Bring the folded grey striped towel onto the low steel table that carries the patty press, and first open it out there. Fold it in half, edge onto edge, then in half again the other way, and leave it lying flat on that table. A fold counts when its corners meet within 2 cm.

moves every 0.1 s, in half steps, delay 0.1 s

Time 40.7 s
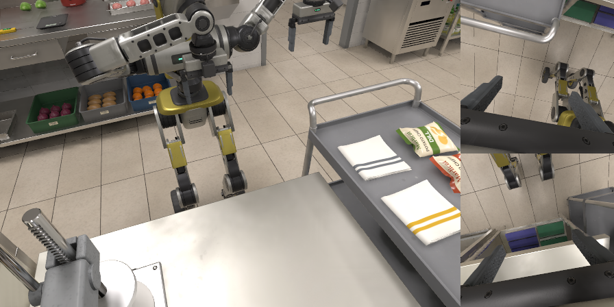C543 R479616431500600500595500530110e411578415 L557602478500600499405500469110e556562550

hold
L502500499
L506500500498498501500
L515500499495496504500
L526500496491496505500
L536502495488494507500e524534508
L547506493485490510500e531546509
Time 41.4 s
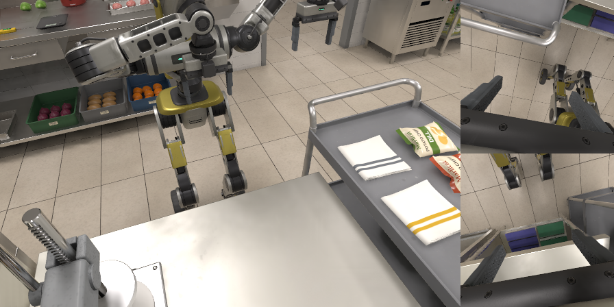C543 R479616431500600500595500530110e411578415 L561602478498600496406496467110e558564550

L554512490483490511500e533552507
L560520488483490513500e536560503
L565528486484488515500e540570498
L570538482484488515500e539574491
L569548474487488516500e540576481
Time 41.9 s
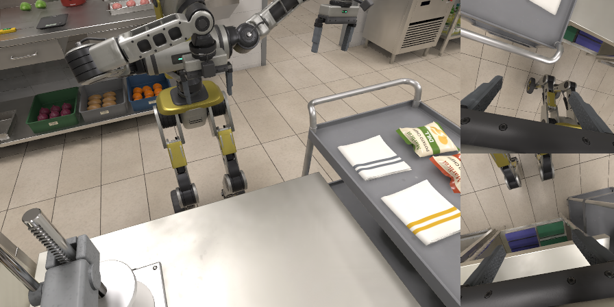C543 R479616431500600500595500530110e411578415 L574606476488598481410482461110e567580552

L564558465489490517500e541582467
L557570454491492516500e537580458
L549578445495496515500e534576444
L537582434499498513500
Re500500500 L524582424502502512500e525566420
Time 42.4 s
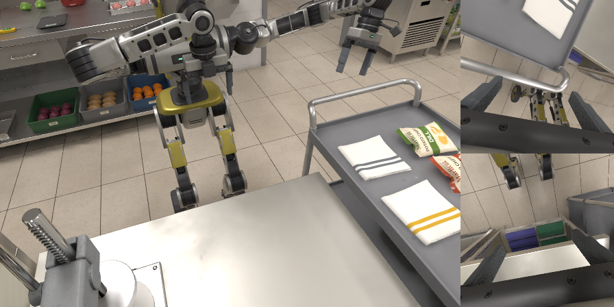C543 R479616431500600500595500530110e411578415 L591621466475592469418463456110e578601542

L511580417505504507500e519556409
L499570408507508502500e511542401
L490566407512510498500e503528400
L484552408512510493500e495518399
L479542412513512489500e489508399
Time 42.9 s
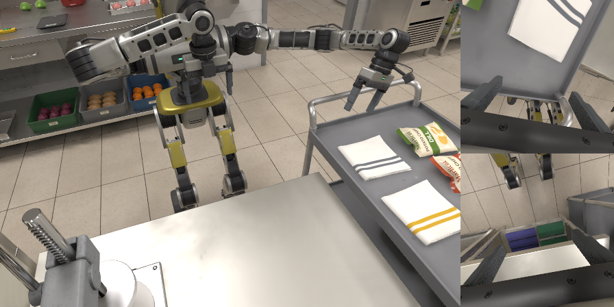C543 R479616431500600500595500530110e411578415 L595644441467591477419460458110e582615516

L476530415511514485500e483498406
L476516421513512482500e478486410
L477506429512512480500e474482416
L480498437508512477500e474480426
L484492446508510477500e472480438
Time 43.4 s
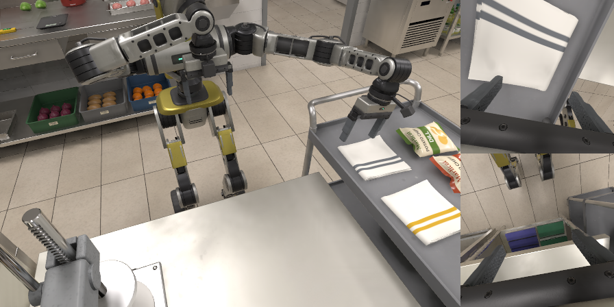C543 R479616431500600500595500530110e411578416 L589651421476597490411474463110e577613490

L487486456507508480500e474476448
L489484461505506481500
L493484471504504483500
L494488479502504489500
L497492486501502491500
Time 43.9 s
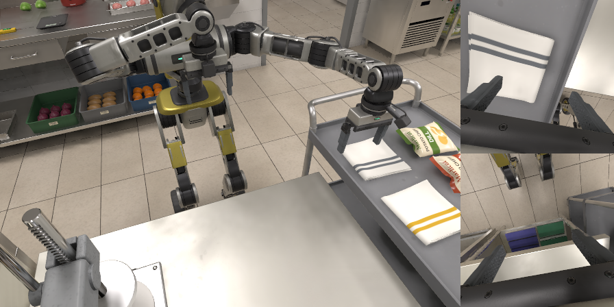C543 R479616431500600500595500530110e411578415 L586648408495600499405495469110e570608476

L499496492
hold
hold
L501516502500502500460
L503532501500502500460
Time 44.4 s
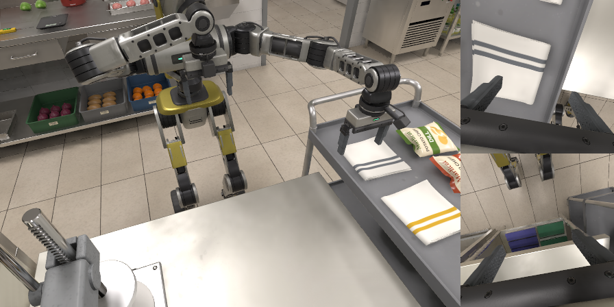C543 R479616431500600500595500530110e411578415 L585647405500600500404500470110e568607474

L504546500500500500460
L504548500500500500469
L503542501500502500500
L503534501
L501520502
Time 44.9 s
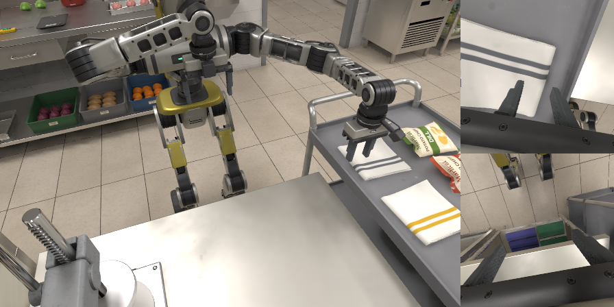C543 R479616431500600500595500530110e411578415 L586657405500600500404500472044e569612475

L500506500
hold
hold
L500502500
L500506500
L500510500
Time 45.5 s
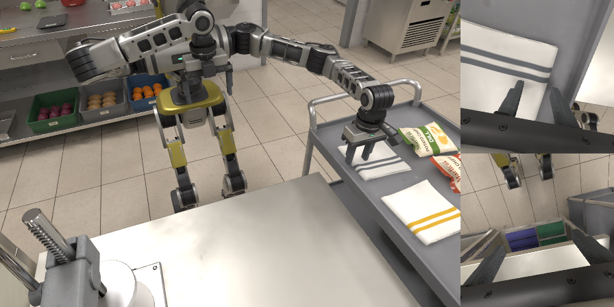C543 R479616431500600500595500530110e411578415 L586660406500600500404500472044e569613475

L500512500
L500512500e501498504
L500512500
L500514500
L500502500
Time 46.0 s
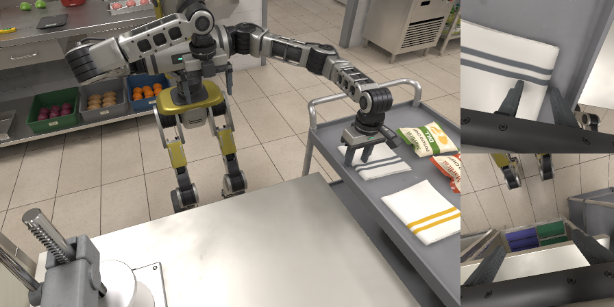C543 R479616431500600500595500530110e411578415 L586662406501600500404501472044e569613476

hold
L500502500
hold
hold
hold
hold
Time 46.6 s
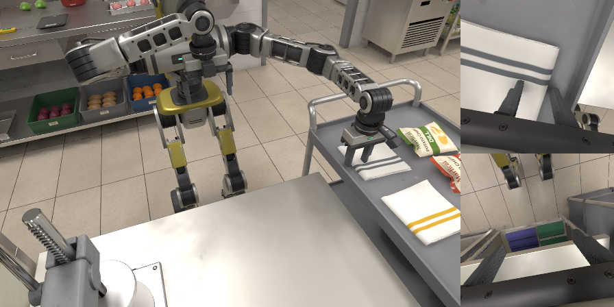C543 R479616431500600500595500530110e411578415 L586662406501600500404500472044e569613476

L500504500501500502460
L500504500501500502460
L500504500500500500490
L500506500500500500495
hold
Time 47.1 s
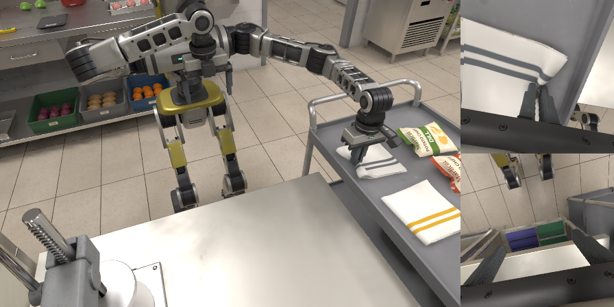C543 R479616431500600500595500530110e411578415 L586662406500600500404500472007e569613475

hold
L500500500
L500466500
L500434500
L499444498
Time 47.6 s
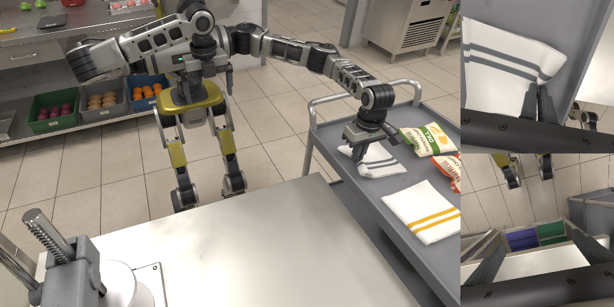C543 R479616431500600500595500530110e411578415 L586657406500600500404500472005e569612475

L500480500
hold
hold
hold
hold
R487508488500506500460 L500474500
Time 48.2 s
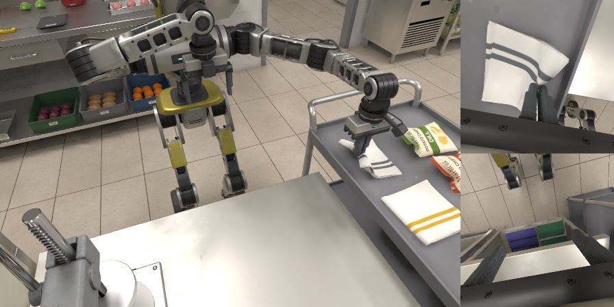C543 R479616431500600500595500530110e411578415 L586652406500600500404500472005e569609475

R468516474500512500460 L500444500
R447524456500520500460 L499412498
R432532440500528500460 L497392497
R423536433500532500460 L489386494
R418538431500534500488 L478396487500506500500
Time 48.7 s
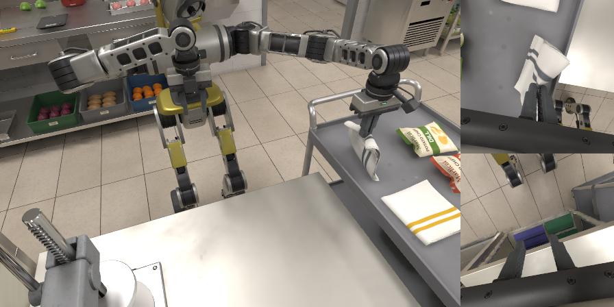C543 R467622420500600500599500513029e399582413 L586632405500600500404500472005e566601472

R419540428500534500500e417528506 L461426476500532500500
R419540428500534500500e421526513 L442456466500560500500
R418538431501534502500e427530515 L424482458500576500500
R420538430501532502500e436530516 L413496452500580500500
R426536434498530501500e445522519 L409502447500582500500
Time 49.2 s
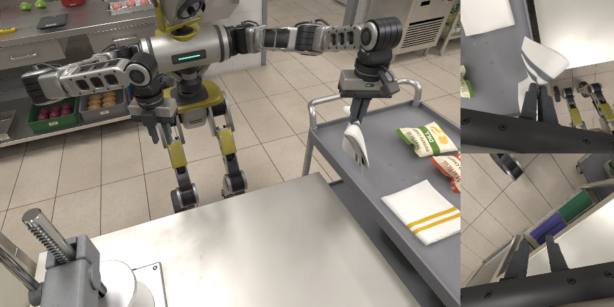C543 R447631403500600500599500484029e377591415 L573617398499600500401499510004e555590462

R433532442498528501500 L409504447498582501500
R452522458498520501500 L409506447491580499500
R472512477500512500500 L411508446484580498500e482504486
L413512448481580496500
R497502497 L412512448481578496500
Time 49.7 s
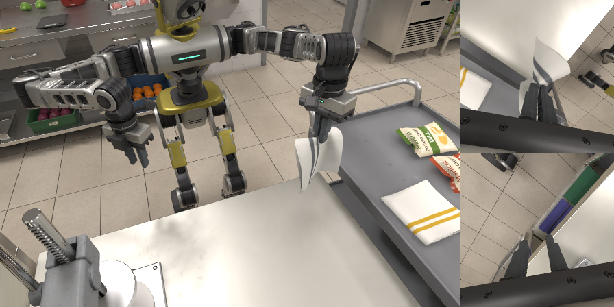C543 R431639390500600500593500463029e366595419 L548619384500600495435504576004e542590454

L411514446481578496500
L411512446480580497500
L412512448477578492500
L414514449474576488500
L413514448471574485500
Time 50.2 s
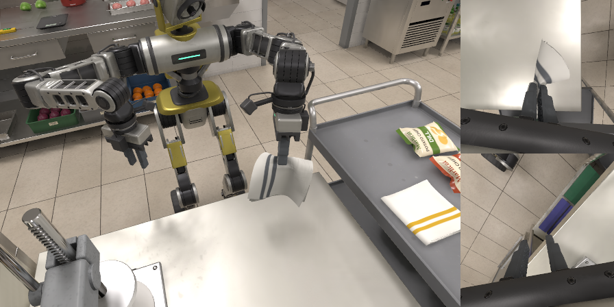C543 R431639389500600500593500462029e366595419 L524622369495597478504522597004e534593449

L416512449471574485500
L423512455473574485500e473510491
L430514458472570487500e479510489
L433522459472554494500
L435534459475538503500
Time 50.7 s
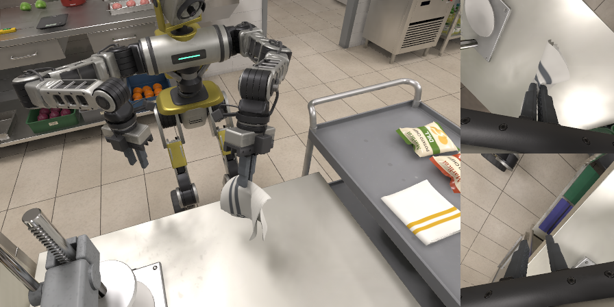C543 R431639389500600500593500462029e366595419 L500626355484589458570540559004e527597446

L437548460476530509500
L452560469478524515500
L497562497497514510500
L542556527522506500500
L565550541531500492500
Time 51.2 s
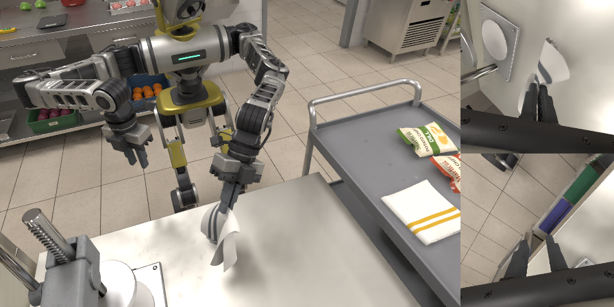C543 R431639389500600500593500463029e366595419 L491641349468582453577551537004e525608445

L569548546531498490500
L571548546529498487500
L568550544527498486500
L561558541523498483500
L555566537520498479500
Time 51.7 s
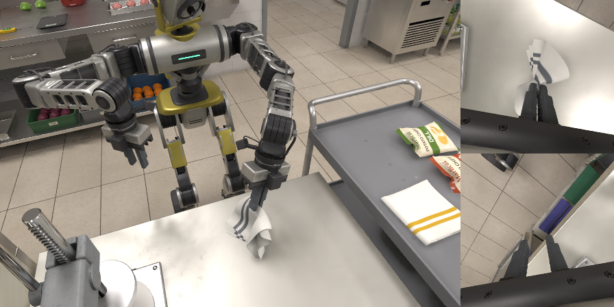C543 R431639389500600500593500462029e366595419 L510655361478595476581531550004e529610446

L546568530517498476500
L535564523512498476500
L521558516509498479500e492514501
L514546508504498483500
L508526503503500490500
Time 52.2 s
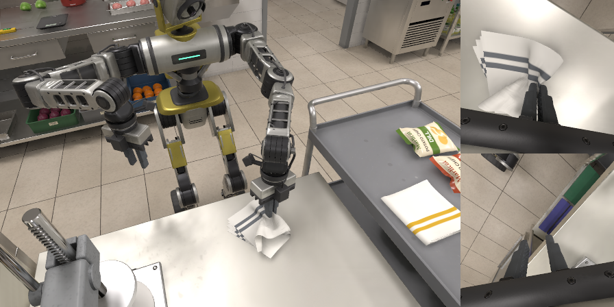C543 R431639389500600500593500462029e366596419 L519671368496599488584510554004e529616446

L503510501500500496500
hold
L498500501
hold
hold
L500500500500500500536
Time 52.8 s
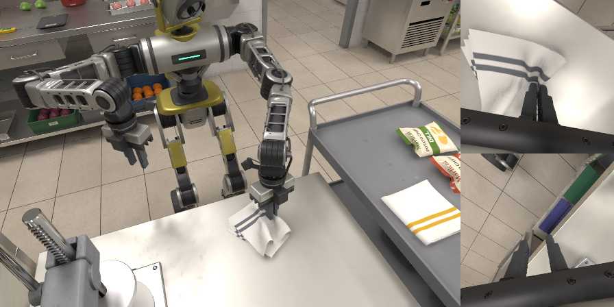C543 R431639389500600500593500463029e366596419 L520674368501599488584505554004e529617446

hold
hold
hold
L500498500
L503480503505500496500
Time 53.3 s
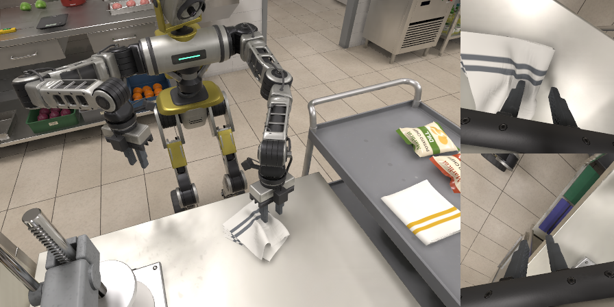C543 R431639389500600500593500462029e366596419 L520674368501599488584505554040e529617446

L506460504505498492488
L496448501503498492500
L491450499502492499500
L484464498500468506500
L482482498498442511500
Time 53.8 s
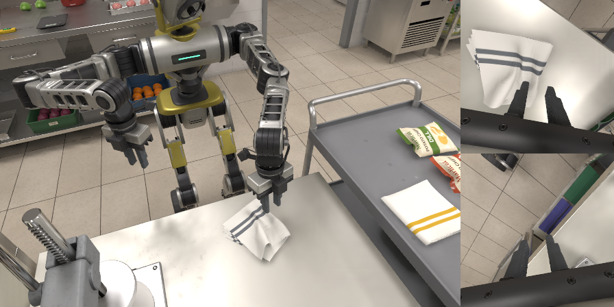C543 R431639389500600500593500462029e366596419 L519664369505599491582501557028e526611445

L480490497496428512500
L480494497499426513500
L475498497499426513500
L473500497497426514500
L473498496497426514500e508502503
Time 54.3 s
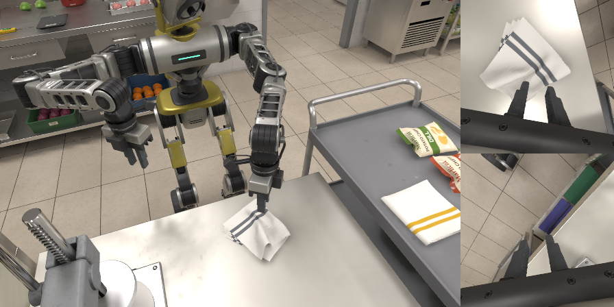C543 R431639389500600500593500463029e366596419 L513661368499600490526510596028e524611444

L473498497497426514500e508498499
Re502500499 L471498496499426513500
L475500497501424513500
L473498496500426511500
L473494497498426511500e504496499
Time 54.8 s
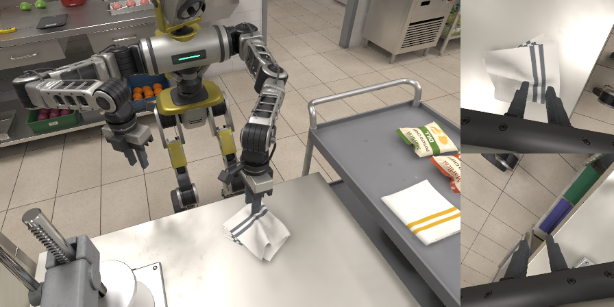C543 R431639389500600500593500462029e366596419 L506661367495599486456510589028e525612445

L473500497498426511500
L477500496501424513500
L478504498501426513500
L480508499500430511500
L480518499499448509500
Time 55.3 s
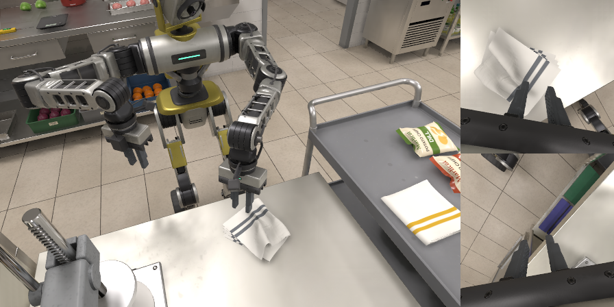C543 R431639389500600500593500463029e366595419 L499661366495598481408503540028e524613445

L481530496500470504500
L490542497501488502500
L498544501
L500530500
L500510500498500501500
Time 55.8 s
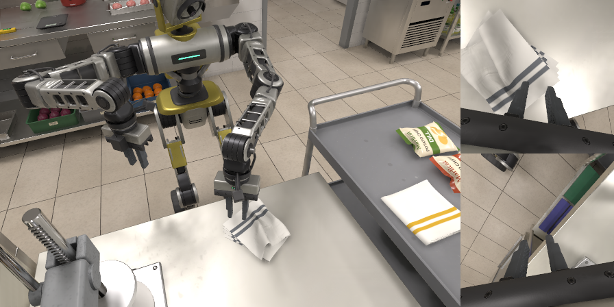C543 R431639389500600500593500462029e366595419 L496670366496598481402500521028e521618445

hold
hold
L488484492496478500500
L476468483491454499500
L469464482489442500500
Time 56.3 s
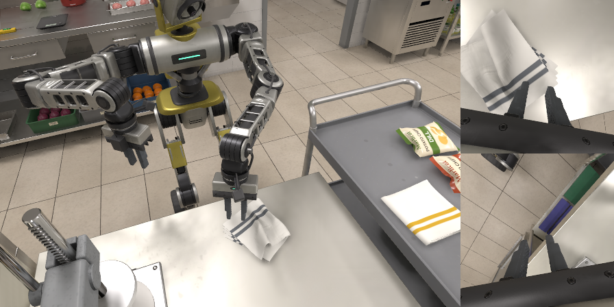C543 R431639389500600500593500462029e366595419 L494668364498597477400500510028e521618445

L474474482489440498500
L480500486493458494500
L486526491498480490500
L494540496502492489500
L497540499503498490500
